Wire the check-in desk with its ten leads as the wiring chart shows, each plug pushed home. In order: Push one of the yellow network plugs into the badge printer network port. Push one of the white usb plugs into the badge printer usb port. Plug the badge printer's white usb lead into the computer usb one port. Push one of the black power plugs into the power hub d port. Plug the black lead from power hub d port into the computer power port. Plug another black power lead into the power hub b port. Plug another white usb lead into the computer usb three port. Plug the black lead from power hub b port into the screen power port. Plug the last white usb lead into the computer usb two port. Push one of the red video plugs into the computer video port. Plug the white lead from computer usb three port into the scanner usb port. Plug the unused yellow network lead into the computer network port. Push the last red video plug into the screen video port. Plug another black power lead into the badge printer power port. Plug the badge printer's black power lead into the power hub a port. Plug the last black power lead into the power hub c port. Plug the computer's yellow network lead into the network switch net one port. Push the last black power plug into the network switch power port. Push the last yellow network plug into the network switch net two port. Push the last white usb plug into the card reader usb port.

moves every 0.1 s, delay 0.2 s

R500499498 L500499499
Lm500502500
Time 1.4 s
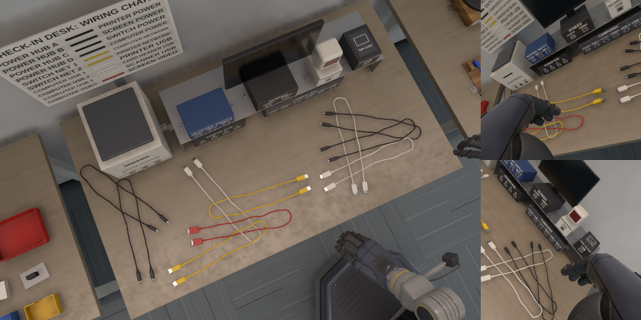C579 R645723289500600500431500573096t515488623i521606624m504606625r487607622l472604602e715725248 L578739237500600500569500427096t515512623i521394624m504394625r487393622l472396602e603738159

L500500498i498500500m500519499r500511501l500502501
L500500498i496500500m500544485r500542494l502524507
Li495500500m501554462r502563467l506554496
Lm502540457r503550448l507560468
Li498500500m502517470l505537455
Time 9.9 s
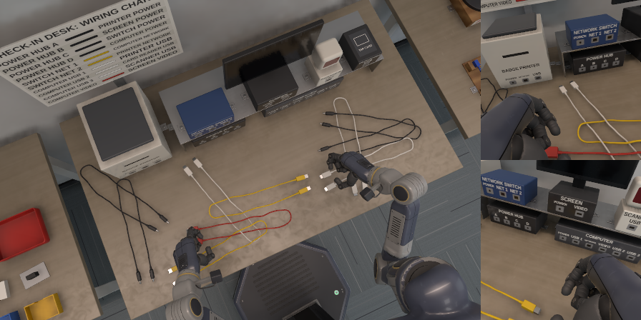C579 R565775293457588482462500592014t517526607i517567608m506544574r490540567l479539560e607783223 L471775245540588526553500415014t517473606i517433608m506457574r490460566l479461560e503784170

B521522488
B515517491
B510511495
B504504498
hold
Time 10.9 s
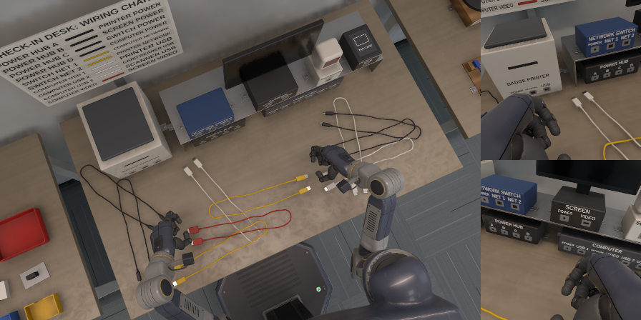C579 R556775297456588484466500594014t517526607i517567608m506544574r490540567l479539560e594783226 L460775253541588524550501413014t517473606i517433608m506457574r490460566l479461560e488784177

hold
L505508509500501500500
L510518520500502500500
L520527529500504500500
L531532534500507500500
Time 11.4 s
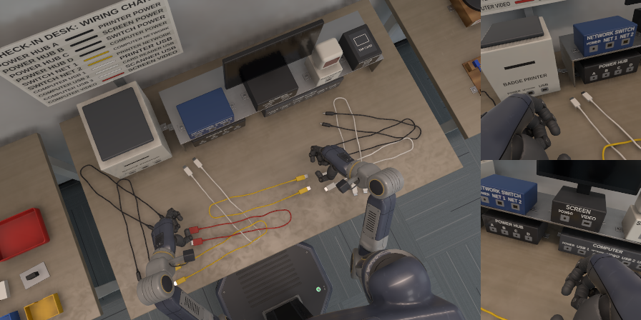C579 R555775297456588484466500594014t517526607i517567608m506544574r490540567l479539560e594783226 L462779257541588523548500412014t517473606i517433608m506457574r490460566l479461560e488784175

L544527529500509500500
L554519522501510500500
L559514516501511501500
L561511513501512500500
L562510512500512500500
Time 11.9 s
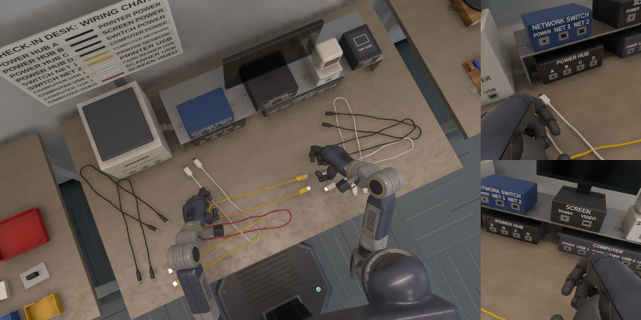C579 R555775297456588484466500594014t517526607i517567608m506544574r490540567l479539560e594783226 L487792272544588515532500405014t517473606i517433608m506457574r490460566l479461560e486784172

L562510512500511500500
L561510512500511500500
L561509512501511500500
L561509512501510499500
L558510512500508499500
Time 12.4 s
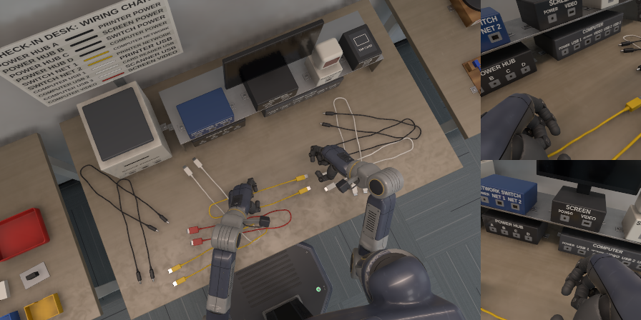C579 R555775297456588484466500594014t517526607i517567608m506544574r490540567l479539560e594783226 L521798279546589505510500401014t517473606i517433608m506457574r490460566l479461560e483785180

L545507509500505500500
L529504505
L514501502
hold
hold
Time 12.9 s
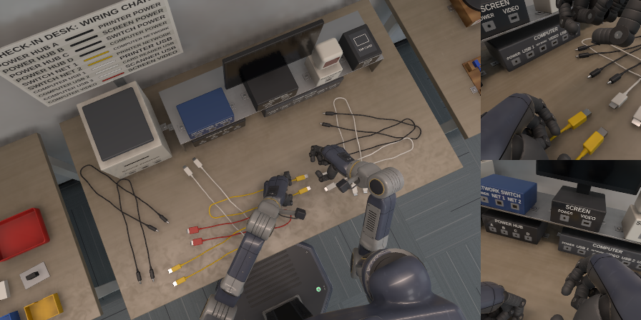C579 R556775297456588484466500594014t517526607i517567608m506544574r490540567l479539560e594783226 L543802283547589501502500400014t517473606i517433608m506457574r490460566l479461560e485784191

hold
hold
hold
L499499498
hold
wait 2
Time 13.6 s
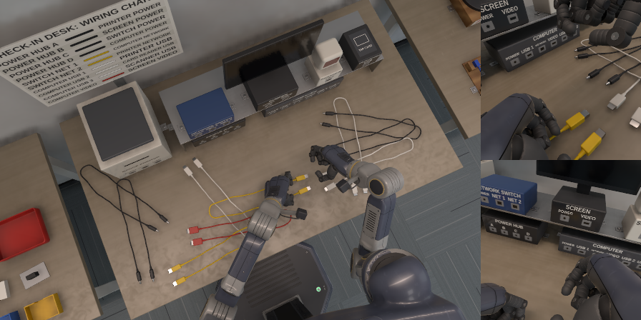C579 R555775297456588484466500594014t517526607i517567608m506544574r490540567l479539560e594783226 L542801283547588501502500400014t517473606i517433608m506457574r490460566l479461560e485784190

L506501499
L513503498
L518504498
L518505498
L513509498
L508514498
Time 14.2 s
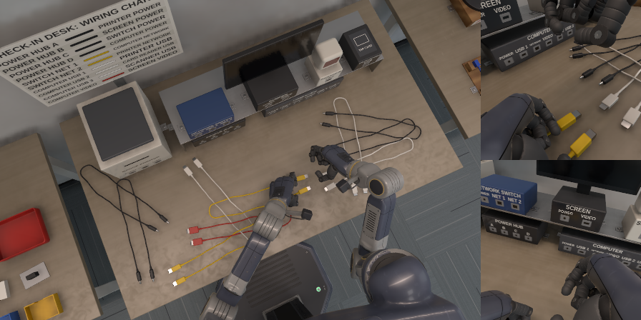C579 R555775297456588484466500594014t517526607i517567608m506544574r490540567l479539560e594783226 L549803283547588501502500400014t517473606i517433608m506457574r490460566l479461560e486784192

L503512499
L500508498
L499506496500500500500
L499506494
L499507492i499501501
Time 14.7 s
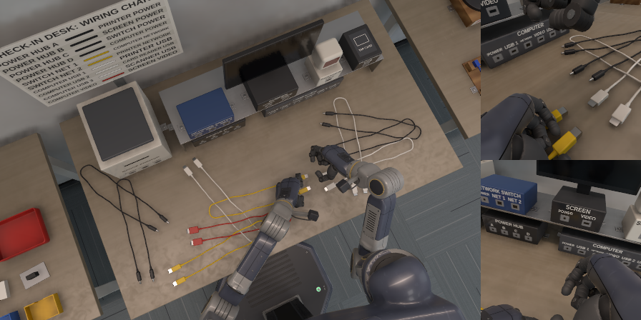C579 R555775297456588484466500594014t517526607i517567608m506544574r490540567l479539560e594783225 L552808282547588502502501400014t517473606i518433607m506457574r490460566l479461560e486784191

L499508493i499500501
L498508496
L499504498
hold
hold
